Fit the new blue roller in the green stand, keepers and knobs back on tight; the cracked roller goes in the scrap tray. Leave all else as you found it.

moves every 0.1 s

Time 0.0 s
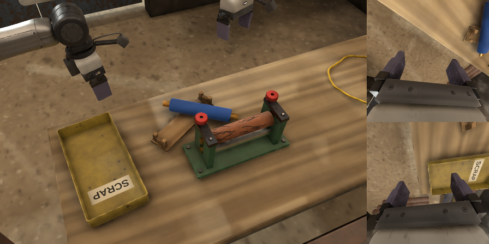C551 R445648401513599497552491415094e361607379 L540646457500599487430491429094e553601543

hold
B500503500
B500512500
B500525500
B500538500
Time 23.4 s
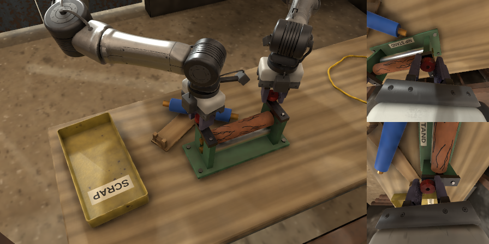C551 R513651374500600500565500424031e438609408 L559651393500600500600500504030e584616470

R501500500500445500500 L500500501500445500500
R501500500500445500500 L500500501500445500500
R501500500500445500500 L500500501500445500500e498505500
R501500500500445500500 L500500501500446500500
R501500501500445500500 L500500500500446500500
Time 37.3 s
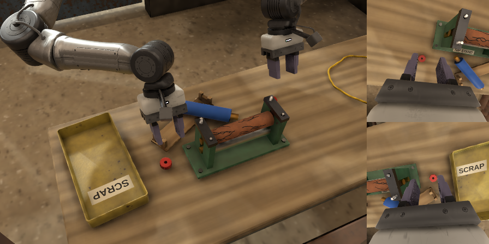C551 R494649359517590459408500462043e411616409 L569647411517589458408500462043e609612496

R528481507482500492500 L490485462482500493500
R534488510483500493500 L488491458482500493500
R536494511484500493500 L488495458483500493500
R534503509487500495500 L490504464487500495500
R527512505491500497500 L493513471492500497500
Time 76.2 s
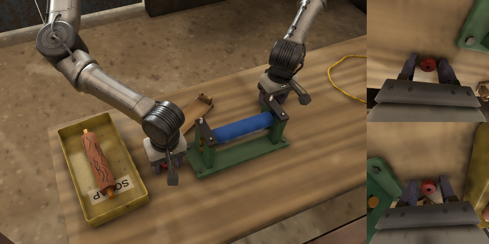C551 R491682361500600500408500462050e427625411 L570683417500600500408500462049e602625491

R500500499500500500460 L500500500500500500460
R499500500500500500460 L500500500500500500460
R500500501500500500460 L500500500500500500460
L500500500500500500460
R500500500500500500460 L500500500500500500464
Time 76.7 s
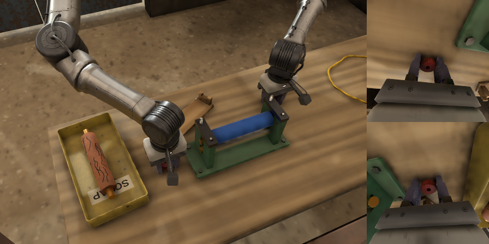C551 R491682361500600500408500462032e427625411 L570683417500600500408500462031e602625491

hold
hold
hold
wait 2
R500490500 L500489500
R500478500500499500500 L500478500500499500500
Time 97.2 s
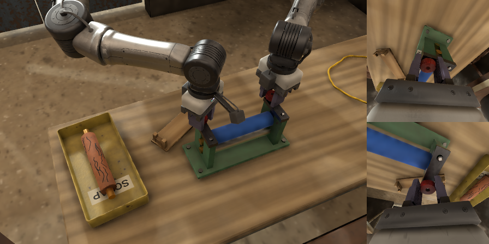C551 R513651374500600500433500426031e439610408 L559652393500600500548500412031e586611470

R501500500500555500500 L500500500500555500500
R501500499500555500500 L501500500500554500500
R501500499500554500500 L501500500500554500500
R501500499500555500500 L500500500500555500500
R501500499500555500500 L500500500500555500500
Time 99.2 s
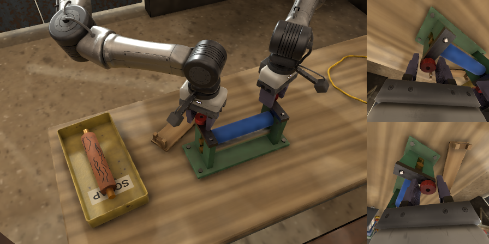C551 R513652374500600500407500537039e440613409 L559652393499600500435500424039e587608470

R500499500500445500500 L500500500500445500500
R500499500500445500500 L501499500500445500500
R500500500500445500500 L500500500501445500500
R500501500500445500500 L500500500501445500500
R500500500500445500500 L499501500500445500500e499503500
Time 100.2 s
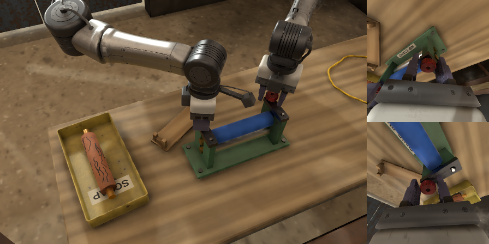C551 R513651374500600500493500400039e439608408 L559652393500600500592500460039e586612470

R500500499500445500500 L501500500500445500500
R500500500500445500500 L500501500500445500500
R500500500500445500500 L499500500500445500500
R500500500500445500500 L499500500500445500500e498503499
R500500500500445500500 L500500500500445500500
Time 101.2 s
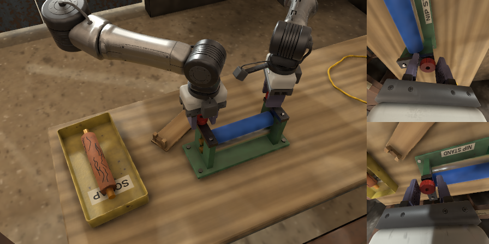C551 R513651374500600500591500542039e438604407 L559652393500600500490500600039e583618470

R500500500500445500500 L500500500500445500500
R500500500500449500500 L500500500500449500500
R500500500500467500500 L500500500500467500500
R500500500500487500500 L500500500500487500500
hold
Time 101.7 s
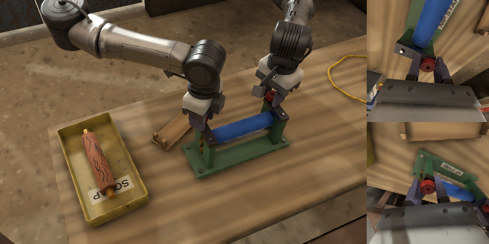C551 R513651374500600500552500585031e438603407 L559651393500600500436500577031e582621470

hold
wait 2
R500500500500523500500 L500501500500523500500e504494501
R500500500500546500500 L500501500500546500500
R500500500500557500500 L500501500500557500500
R500500500501557500500e501506501 L500501500500558500500
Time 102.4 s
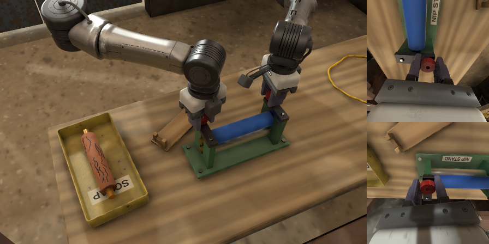C551 R513651374500600500588500548031e438604407 L559651393500600500483500599031e583618470

R501500500501558500500 L500501500500558500500
R501500500500558500500 L500501500500558500500
R501500500500558500500 L500501500500558500500e504492501
R501500500500558500500 L500501500500558500500
R501500500500557500500 L500501500500558500500
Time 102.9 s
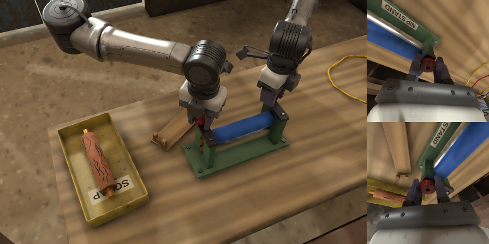C551 R513651374500600500586500449031e438606407 L559651393500600500576500565031e585614470

R501500500500557500500 L500501500500558500500
R501500500500558500500 L500501500500558500500
R501500500500558500500 L500501500500558500500e502493499
R501500500500558500500 L500501500500557500500
R501500500500558500500 L500501500500557500500
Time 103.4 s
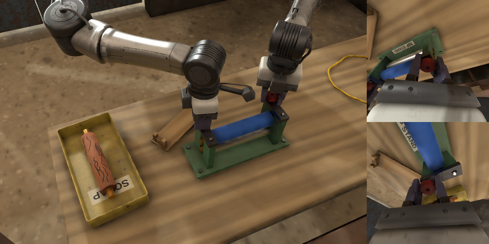C551 R513652374500600500511500401031e438608408 L559652393500600500597500477031e586611470

R501500500500558500500 L500501500500558500500
R501500500500558500500 L500501500500558500500
R501500500500558500500 L500501500500558500500e502493500
R501500500500557500500 L500501500500558500500
R501500500500558500500e502508502 L500501500500558500500
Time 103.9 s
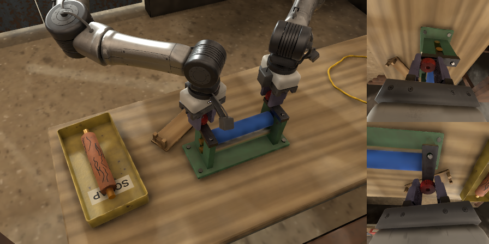C551 R513652374500600500414500448031e439610408 L559652393500600500521500402031e587609470

R501500500500558500500 L500501500500559500500
R501500500500558500500 L500500500500559500500
R501500500500555500500 L501500500500556500500
R501500500500537500500 L501500500500537500500
hold
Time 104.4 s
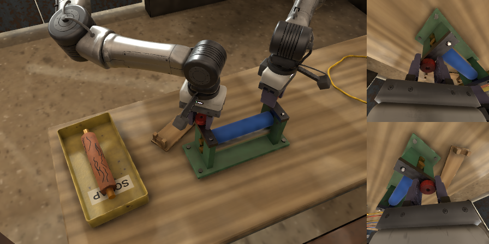C551 R513652374500600500406500535031e439613409 L559652393500600500436500423031e587608470

R501501500500504500500
L500500500500502500500
hold
hold
R501501501500518500500
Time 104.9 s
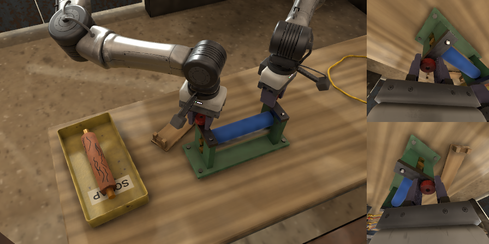C551 R513652374500600500408500540031e439613409 L559652393500600500434500425031e587608470

R501501501500533500500
R501501500500527500500
hold
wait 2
R501500500500501500511 L500500500500501500511
hold
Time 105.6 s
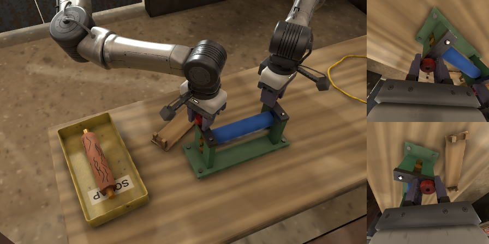C551 R513652374500600500423500564031e440614409 L559652393500600500434500425031e587608470

hold
hold
R500501500500501500500
hold
R499500500500496500500
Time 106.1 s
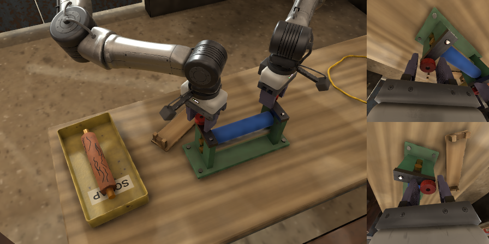C551 R513652374500600500424500565042e440614409 L559652393500600500433500425042e587608470

R500499500500488500500
R500494500500487500540 L500497500500500500540
R500485500500492500540 L500490500500500500540
R499477502498496500540 L500482501499501499540
R498474505495494500540 L499476503498501498540e506486503
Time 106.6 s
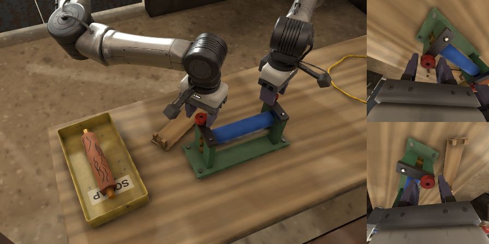C551 R513646374500600499415500553049e439611408 L559648393500600500433500426042e587606470

R495476509492491501540 L498476507495503497540e511485506
R493479512489488501536 L496478511492505495540
R491482513488486501500 L496481516490507493534
R488484514488486501500 L497481520490507493500
R486487513488486502500 L499484521490507493500
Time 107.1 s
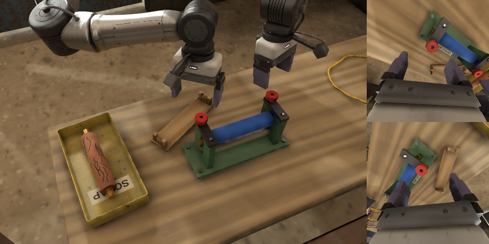C551 R509636380501598480406507533094e430606406 L557636399509598485426497432087e595600476

R486490512488486502500 L501488519490507492500
R486492510488486501500 L503491518490507492500
R484492510488486501500 L504492518490507493500
R483492510488486501500 L504492519489507493500
R483493511488487501500 L505492521489507493500
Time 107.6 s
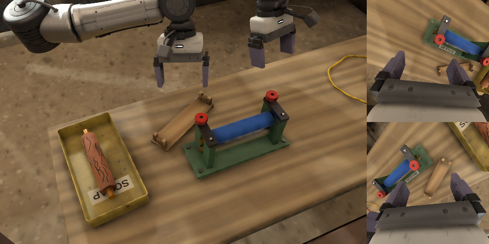C551 R502631385506592461401510508094e417604406 L558631408518593467419495442094e604598486

R482493511488487501500 L506492522490507493500
R482493512487486501500 L506492523490507493500
R482492512487486501500 L505492523490507492500
R482493512488486502500 L505493523490506492500
R482493511489487502500 L505493521490506493500
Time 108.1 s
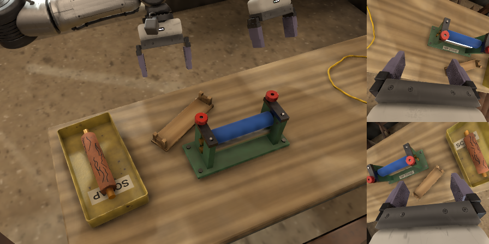C551 R491627392517580443402506479094e403602408 L561627421526580446411498455094e613597498

R483493510489487501500 L505493518491506494500
R486494509490489501500 L504494515493505495500
R489496507493492501500 L502496511495503497500
R494498504496495500500 L501498507497502498500
R498499501
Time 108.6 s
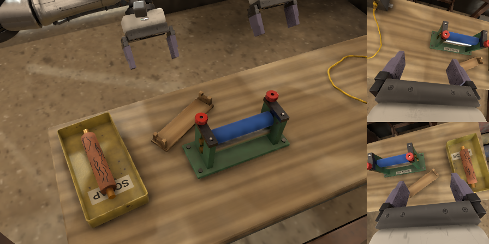C551 R485624396527571435407500462094e393601410 L563624429527571435408499462094e617597506

hold
R500500500
hold
hold
hold
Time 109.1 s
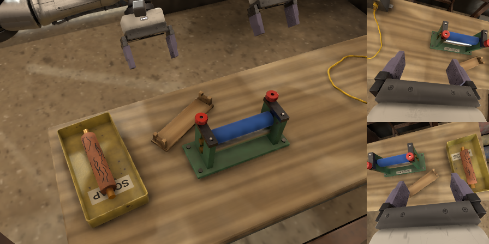C551 R485624396527571435408500462094e392601410 L563624429527571435408500462094e617597506

hold
hold
hold
hold
hold
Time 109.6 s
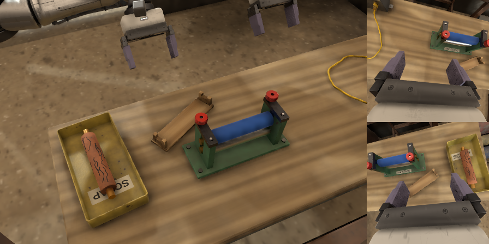C551 R485624396527571435408500462094e392601410 L563624429527571435408500462094e617597506

done
